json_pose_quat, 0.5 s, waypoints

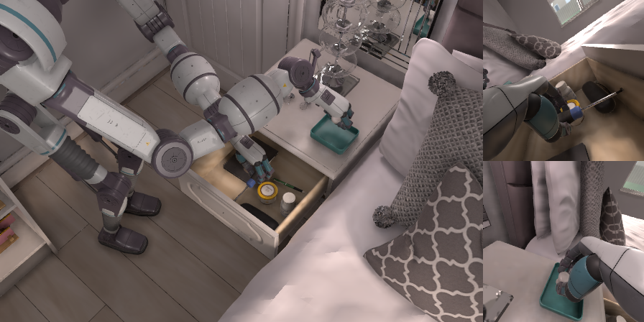R 817 183 751, 14 28 -95, 89 -45 0, 21, tips 22 38 153, 34 78 154, 8 81 154. L 588 23 568, 23 -11 -97, -88 39 -26, 25, tips 21 -34 153, 34 -77 154, 8 -80 154. Base. Camera 793 -895 2018, -15 55 -82, 97 23 -3
{"right": {"position": [0.817, 0.183, 0.751], "rotation": [0.084, -0.842, -0.516, -0.136], "gripper": 0.021, "thumb": [0.022, 0.038, 0.153], "index": [0.034, 0.078, 0.154], "middle": [0.008, 0.081, 0.154]}, "left": {"position": [0.588, 0.023, 0.568], "rotation": [0.067, -0.542, 0.831, -0.111], "gripper": 0.025, "thumb": [0.021, -0.034, 0.153], "index": [0.034, -0.077, 0.154], "middle": [0.008, -0.080, 0.154]}, "base": [0.000, 0.000, 0.000]}

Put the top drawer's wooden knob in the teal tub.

{"right": {"position": [0.818, 0.181, 0.736], "rotation": [0.084, -0.842, -0.516, -0.137], "gripper": 0.006, "thumb": [0.024, 0.062, 0.145], "index": [0.031, 0.066, 0.150], "middle": [0.008, 0.066, 0.148]}, "left": {"position": [0.586, 0.021, 0.568], "rotation": [0.065, -0.541, 0.831, -0.112], "gripper": 0.010, "thumb": [0.027, -0.073, 0.137], "index": [0.031, -0.060, 0.148], "middle": [0.008, -0.063, 0.147]}}
